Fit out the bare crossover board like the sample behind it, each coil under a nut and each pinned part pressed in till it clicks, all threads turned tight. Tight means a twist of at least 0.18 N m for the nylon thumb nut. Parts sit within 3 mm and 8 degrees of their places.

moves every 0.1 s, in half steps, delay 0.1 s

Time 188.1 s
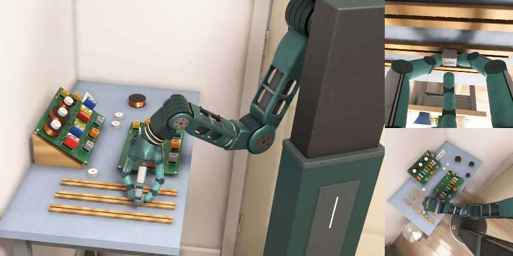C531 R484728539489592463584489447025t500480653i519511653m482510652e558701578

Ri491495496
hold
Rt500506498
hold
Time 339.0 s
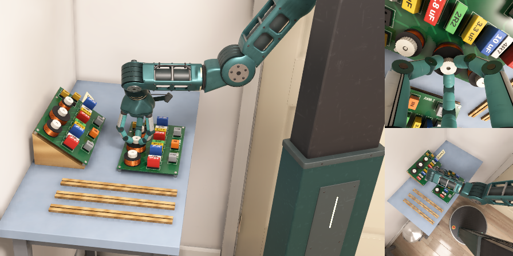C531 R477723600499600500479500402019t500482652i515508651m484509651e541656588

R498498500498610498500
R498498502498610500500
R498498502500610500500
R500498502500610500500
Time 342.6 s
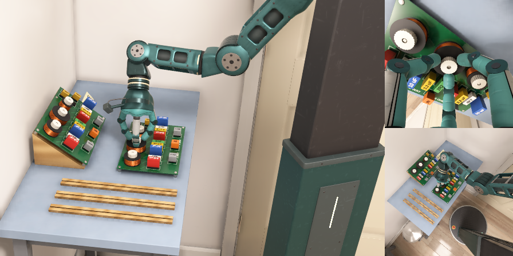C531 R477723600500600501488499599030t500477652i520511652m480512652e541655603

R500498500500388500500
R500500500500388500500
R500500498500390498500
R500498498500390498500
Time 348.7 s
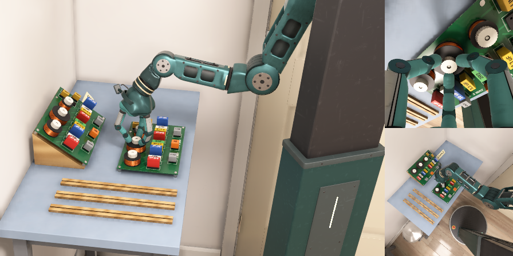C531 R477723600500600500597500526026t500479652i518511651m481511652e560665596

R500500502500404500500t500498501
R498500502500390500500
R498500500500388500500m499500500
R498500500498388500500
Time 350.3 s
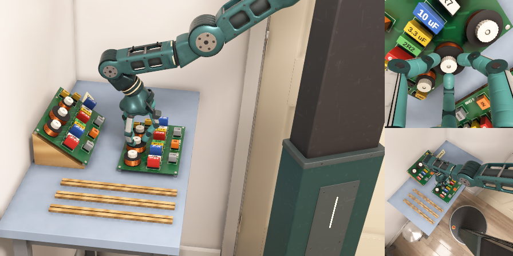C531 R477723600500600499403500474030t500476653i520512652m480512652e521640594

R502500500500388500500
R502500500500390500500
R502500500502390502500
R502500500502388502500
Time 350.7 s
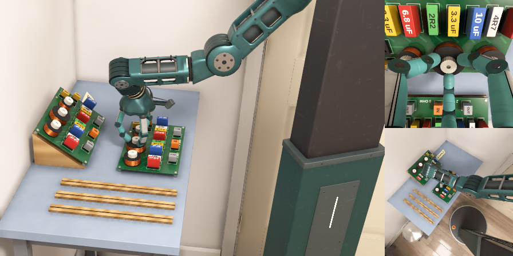C531 R477723600500600499454499411030t500476653i520512652m480512652e533651589

R502500500500388500500
R502500500500388500500
R502502500500388500500
R502502502500388500500
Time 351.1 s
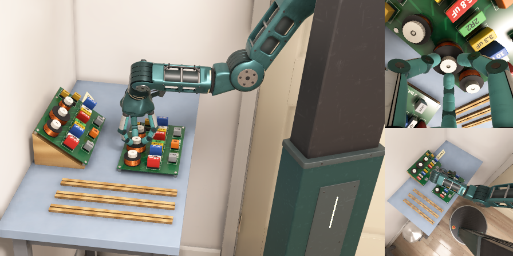C531 R477723600500600500535500406030t500476653i520512652m480512652e549660589

R500500502500394500500t500503500i498499500m502499500
R498500502500420502500t500506500i496498500m504498500
R498502502500450502500
R500502502500476502500t500505500i496498500m504497500
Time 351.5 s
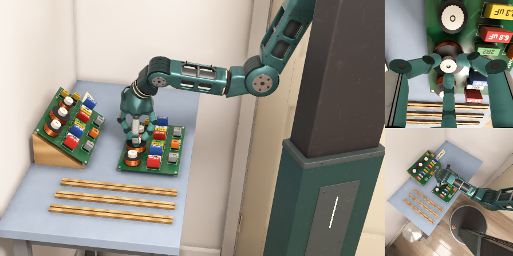C531 R477723600500600500589500454026t500479653i519511652m481511652e559664592

R502502500500498500500t500502499i499500499m501499499
R502502500500542498500t500506497i494496497m507496496
R502502500500582498500t500510495i488493494m512493493
R502502500500604500500t500513494i486492493m515492492
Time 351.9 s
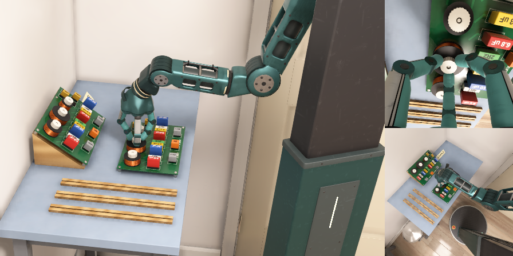C531 R477723600500600500588500453022t500481653i516509652m483510652e559664592

R502502500500608500500
R502502500500610500500
R502500498500610500500
R500500498500610498500m513492493
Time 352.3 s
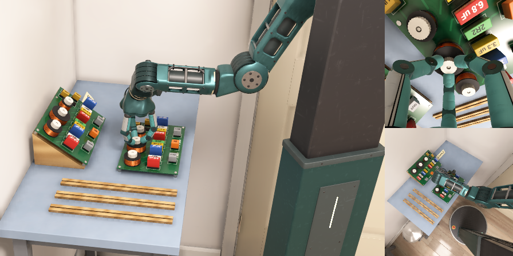C531 R477724600499600500529500404019t500482652i515509651m484509651e548660589

R500500500500608498500
R500500500500610500500
R500500500500610500500
R500500500498610500500
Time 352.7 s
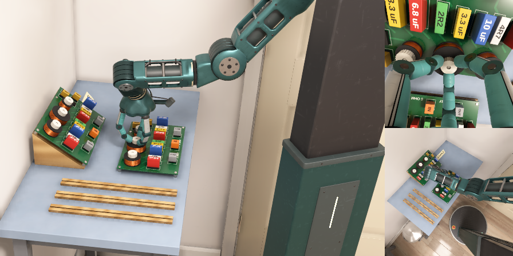C531 R477724600499600500450500413019t500482652i515509651m484509651e533651589

R500500500498608500500
R500500500500608500500
R500500500500610500500
R500500500498610500500
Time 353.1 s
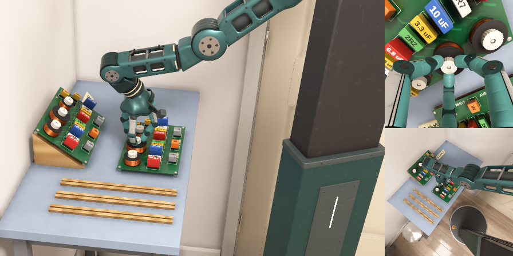C531 R477724600500600501403500477019t500482652i515509652m484509652e521640594

R500500500498610500500
R500500500498610500500
R500500502498610500500
R502500502500610500500
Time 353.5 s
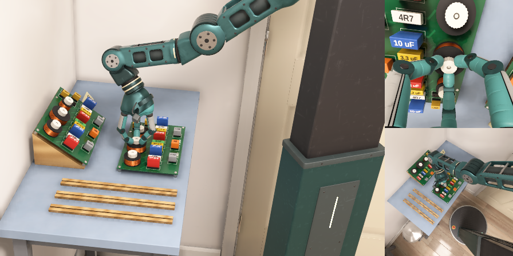C531 R477724600500600500416500555019t500482652i515509652m484509652e523642601

R502500500500610502500
R502500500500608502500
R502500502500610502500
R502500500500610500500
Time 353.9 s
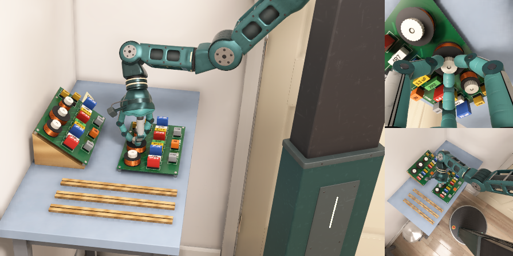C531 R477724600500600500482500598019t500483652i516509652m484509651e537653603

R502500500500610500500
R502500500500610502500
R502500500502610502500t500509496i489493494m510493495
R502500500502608500500t500504498i496497498m504497498
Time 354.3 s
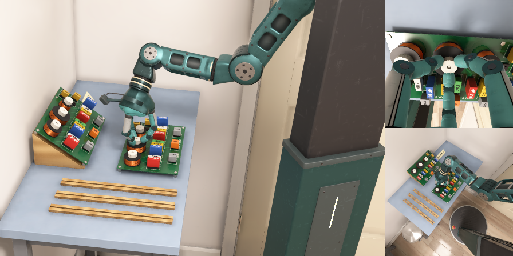C531 R477724600501600499560500580019t500482652i516509652m485509651e552661600

R502500500502602502500t500499500i501500500m499500500
R502500500502570502500t500499500m499501500
R500500500502528502500t500499500i501501500m498501500
Rt500498500i501501500m498501500
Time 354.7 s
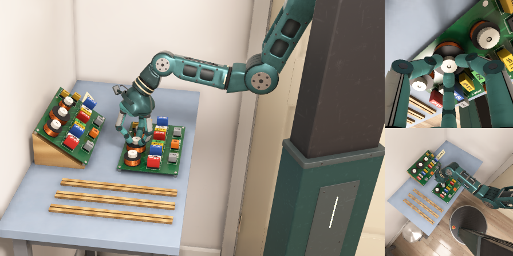C531 R477723600500600499597500524023t500480653i517510652m484509652e560665596

Ri502501500m498501500
hold
R500500500500488500500
R502498502500470500500
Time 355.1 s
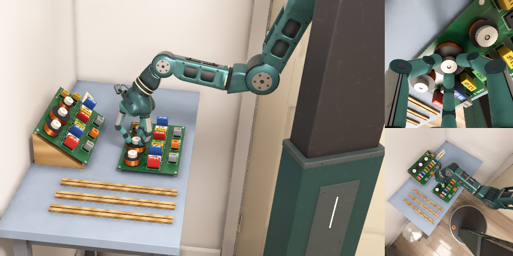C531 R477723600500600500598500522026t500479653i519511652m482511652e560665596

R502498502502442500500
R500500502502412500500t500499500
R498500500500398500500
R496500503498394500500
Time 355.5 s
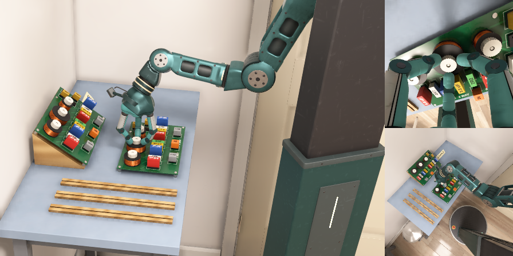C531 R478723600500600501581499559027t500478653i519511652m481511652e557664598

R498500502500394498500t500499500m499500500
R498500500500392500500
R500500500500392500500
R500498500500394498500
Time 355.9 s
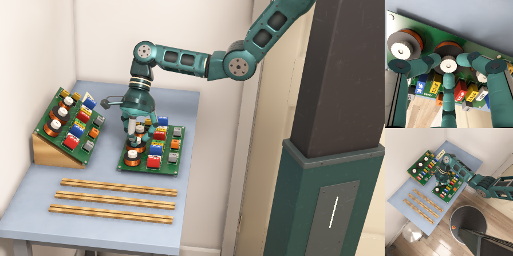C531 R477723600500600501514499599028t500477652i519511652m481511652e544657602

R500498500500394498500
R498500498500394500500m499500500
R500500498500394500500i501500500
R500498498500394500500
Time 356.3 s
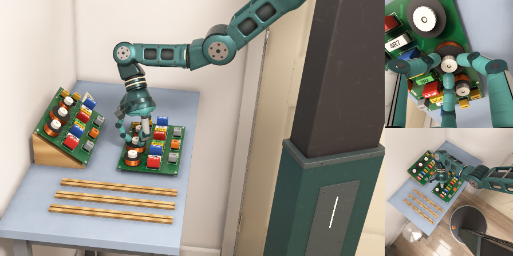C531 R477723600500600500439500580029t500477652i519511652m481511652e529647603

R500498500500394500500
R500500500500394500500
R500500498502394500500
R500500498502394500500
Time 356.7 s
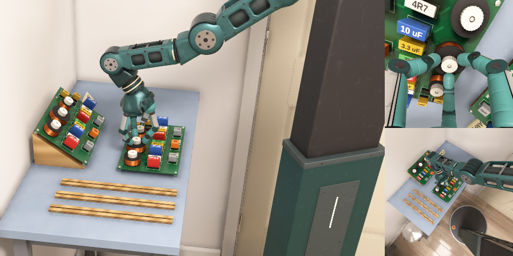C531 R477723600499600500401499513030t500477652i520512652m480511652e521639598

R502500498500394500500
R502500500500394500500
R502500500502394500500
R502500500502394500500
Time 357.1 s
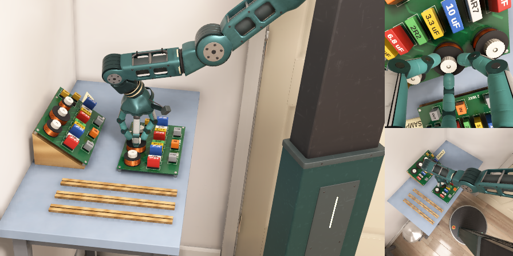C531 R477723600500600499421499438030t500477652i520512652m480511652e526645591

R502500500500394500500
R502500500500394500500
R502500500500394500500
R502500502500394502500
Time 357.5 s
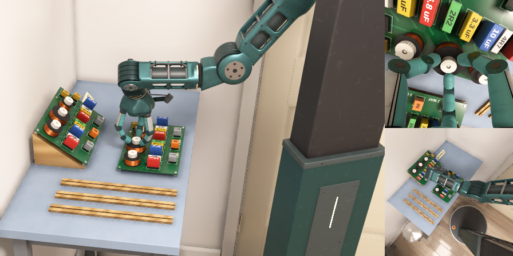C531 R477723600500600499489499401030t500477652i520512652m480511652e540656588

R502500502500394502500
R502500502502396500500t500502500i499499500
R500502502502418502500t500505500i496498500m503498501
R498504500500444502500t500505500
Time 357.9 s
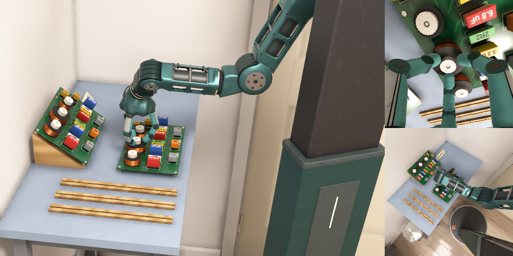C531 R478723600501600500563500422029t500477653i520512652m480511652e554663590

R500504500500472500500t500505500i496498500m504498500
R500502500500494500500t500502499i498499499
R502504500498534500500t500509496i489493494m512493494
R502504500498576498500t500516492i480488488m520488488
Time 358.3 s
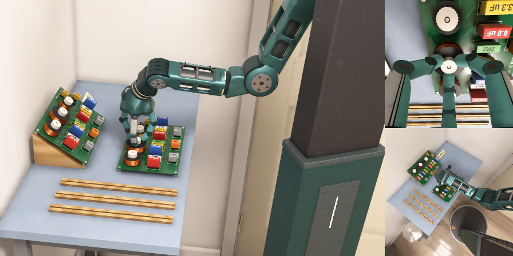C531 R477723600500600500580501441022t500481653i517510653m483510653e557664591

R502502500500598498500t500520489i477487485m524486484
R502502500502604500500
R500502500502606500500
R500500500500606498500
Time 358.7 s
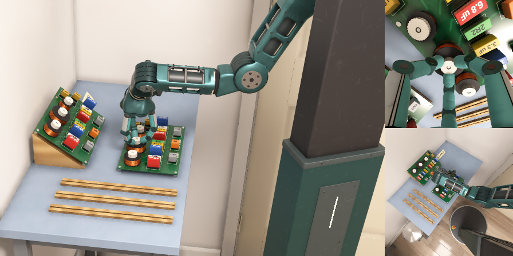C531 R477724600499600500529500404018t500483652i515509651m484509652e548660589

R500500500498604498500
R500500500500604500500
R500500500500604500500
R500500500500604500500
